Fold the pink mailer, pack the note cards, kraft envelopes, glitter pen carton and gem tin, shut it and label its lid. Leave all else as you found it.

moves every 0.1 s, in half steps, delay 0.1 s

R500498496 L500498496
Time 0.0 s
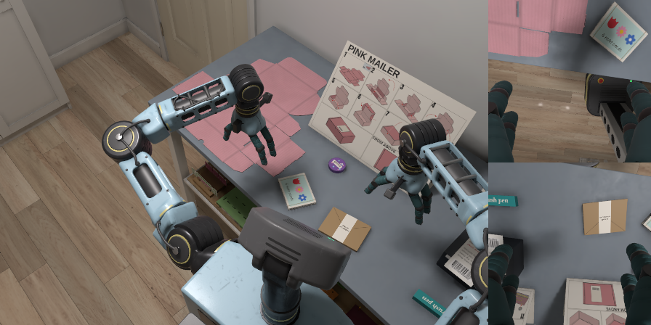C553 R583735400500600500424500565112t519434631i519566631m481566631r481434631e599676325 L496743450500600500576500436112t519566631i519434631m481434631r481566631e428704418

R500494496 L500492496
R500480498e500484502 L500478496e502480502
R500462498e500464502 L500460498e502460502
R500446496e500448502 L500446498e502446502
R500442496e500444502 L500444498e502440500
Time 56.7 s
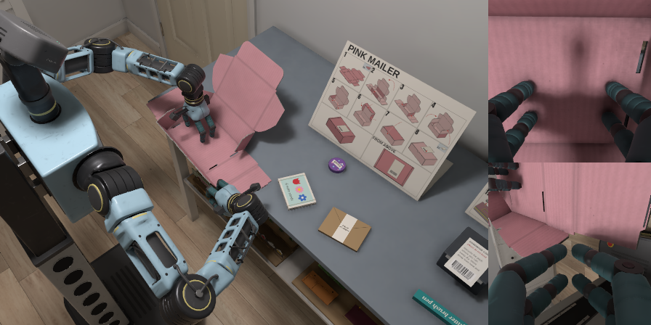C553 R466787438451562562539579452004t518490631i519510631m481510631r481490631e464730337 L454790507500600500439500580072t519544631i519456631m481456631r481544631e382733533

R441506549
R491504574
R535500581
R563494583 Li500497500
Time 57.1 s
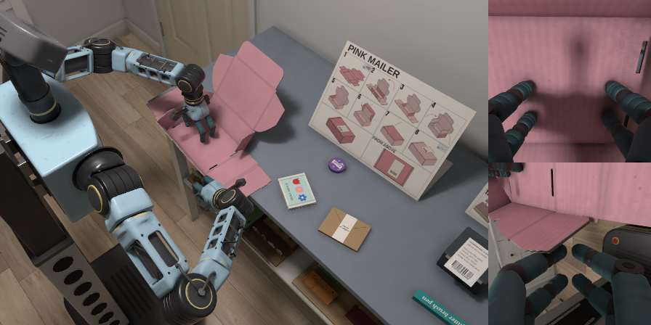C553 R462788446450561561539579452004t518490631i519510631m481510631r481490631e466737342 L454790507500600500440500580072t519544631i519456631m481456631r481544631e382734533

R571488585
R563484593
R544482599
R510486600 Lt500499501
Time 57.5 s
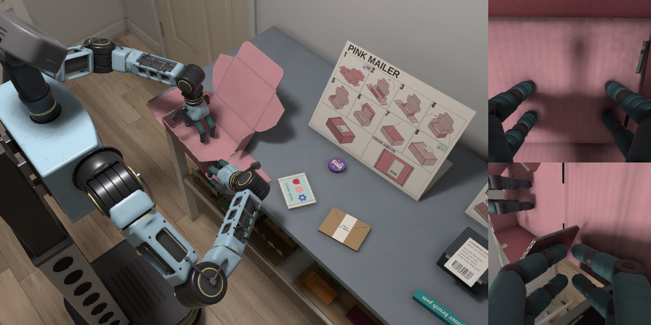C553 R472786459450561561539579453003t518490631i519510631m481510631r481490631e469745353 L454790507500600500440500580072t519544631i519456631m481456631r481544631e382734533

R476496594
R439508571
R419518547 Li500496501
R432516523r500498501
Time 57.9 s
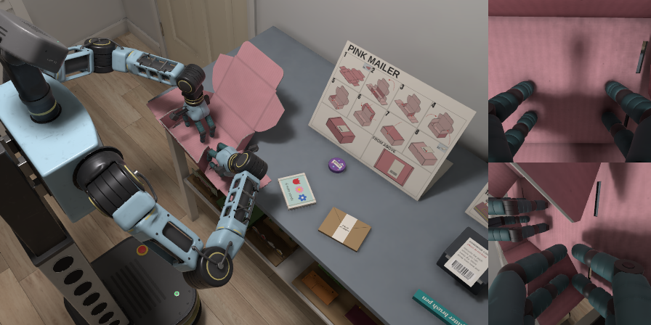C553 R468786472450562561539579452004t518490631i519510631m481510631r481492630e472752366 L454790507500600500439500580072t519544631i519456631m481456631r481544631e382733533

R460510509
R484504504
Lt499499500
hold
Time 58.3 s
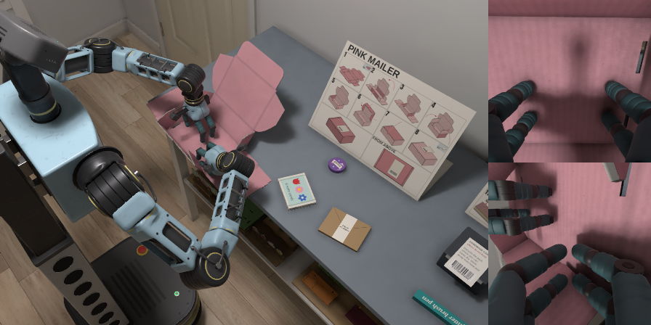C553 R461788474450562561539579452004t518490631i519510631m481510631r481490631e470754367 L454790507500600500439500580072t519544631i519456631m481456631r481544631e382733533

Lt499500500
hold
Lr500500501
R500502500
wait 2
R522482506
R542460511
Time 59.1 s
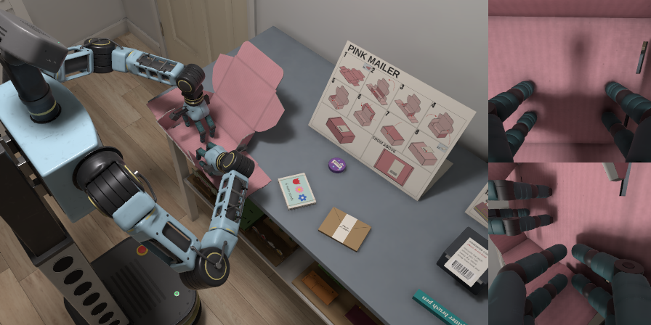C553 R461788474450561561539579453004t518490631i519510631m481510631r481490631e469754367 L454790507500600500439500579072t518544631i519456631m481455631r481544631e382734533

R548434513
R538418513 Lm500501500
R526410510 Lt500500501
R520412502t500494500i500506500m500506500r500494500
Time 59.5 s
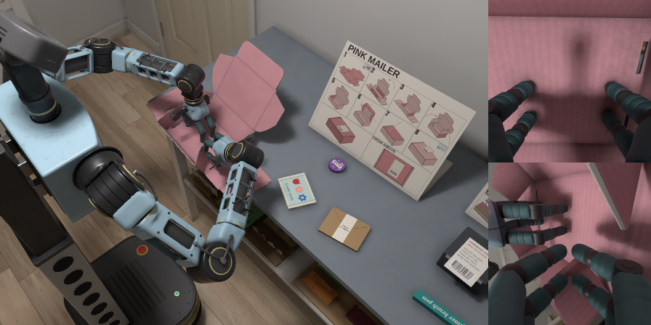C553 R468776476450562561539579452004t518490631i519510631m481510631r481490631e474751370 L454790507500600500439500579072t518544631i519456631m481456631r481544631e382734533

R528442470t500482500i500518500m500518500r500482500
R539478433500502500500t500478500i500522500m500522500r500478500
R546508403506518502500
R542522389512534506500
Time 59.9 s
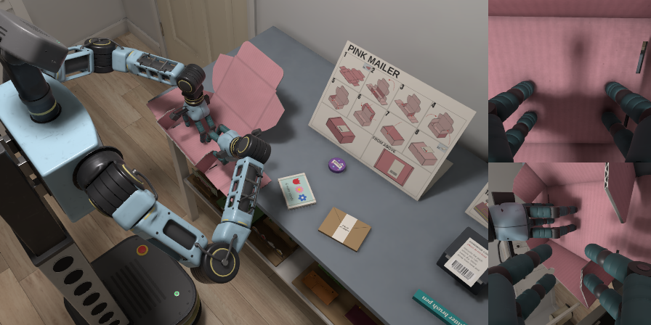C553 R473769470451561562539579452039t518472631i519526631m481527632r481473632e476748367 L454790506500600500439500579072t518544632i519456631m481456631r481544631e382733533

R514530394514542506500e442418349 Lr500500499
R483532408514544506500e424428367 Lt501500500i500495500
R457540417514544506500e382472390
R443550417516546506500e333508407
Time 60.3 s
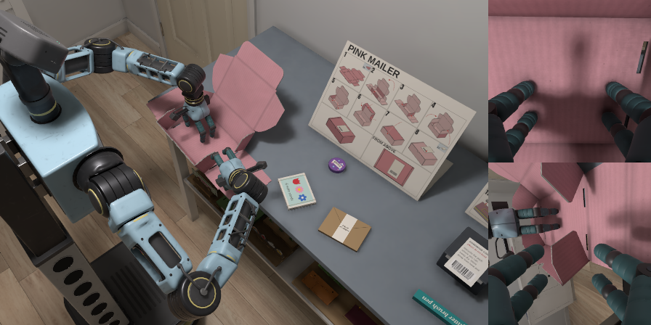C553 R475773454465554577524584452050t518467631i519533631m481533631r481467631e467738344 L454790506500600500439500580072t518544631i519457631m481456631r481544631e382734533

R449570421514548506500e319522431
R467594439510544506500e347530464
R493596468506534504500
R516574500 Li500495500
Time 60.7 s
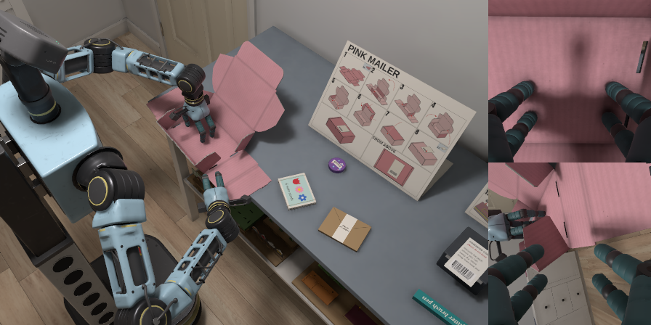C553 R469787442486546588508589455050t518467631i519533631m481533631r481467631e438742332 L454790507500600500440500580072t519544631i519456631m481456631r481544631e382734533

R534542523
R545518535
R543504533
R530496522
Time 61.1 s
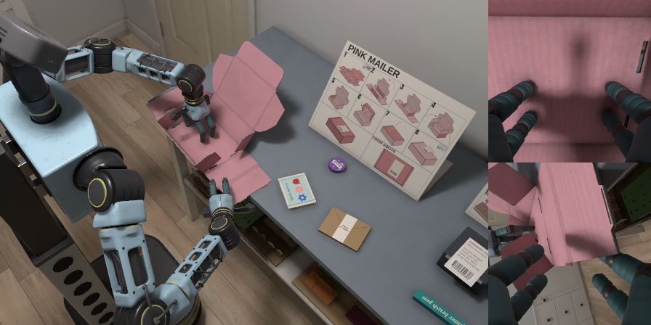C553 R474792446488545588506589455050t518467631i519533631m481533631r481467631e439746335 L454790506500600500440500580072t519544631i519456631m481456631r481544631e382734533

R516486508500500500500 Li500494500
R508472498502500500500
R506458492506500500500
R506448490506500500500
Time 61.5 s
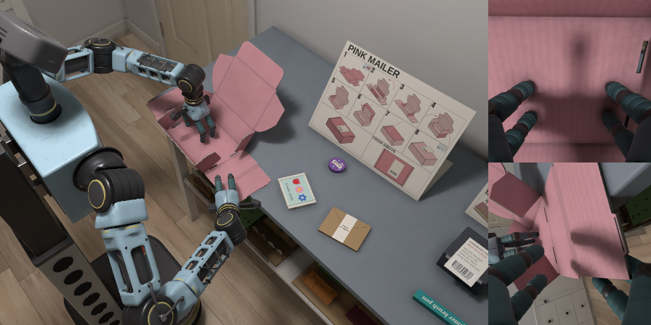C553 R477789447488545589506589456050t518467631i519533631m481533631r481467631e443747337 L454790507500600500440500580072t519544631i519456631m481456631r481544631e382734533

R504452492506500502500
R502468496
hold
R500494502 Lm500500501
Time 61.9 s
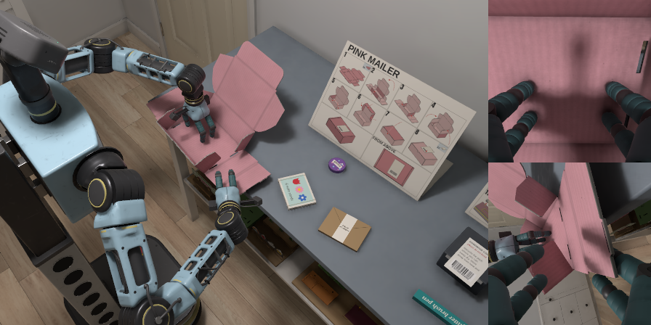C553 R478782446488542590505591458051t518467631i519534631m481533631r481467631e442745335 L454790507500600500440500580072t519544631i519456631m481456631r481544631e382734533

Lt500499500
hold
Ri500498500
Lr500500501
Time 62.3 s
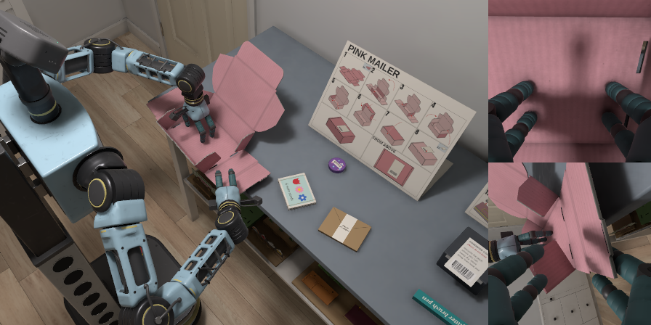C553 R478782446488542590505591458051t518467631i519534631m481533631r481467631e442745335 L454790507500600500440500580072t519544631i519456631m481456631r481544631e382734533

Lt500500501
R500498502i500497500
hold
hold
Ri500497500 Li500499500
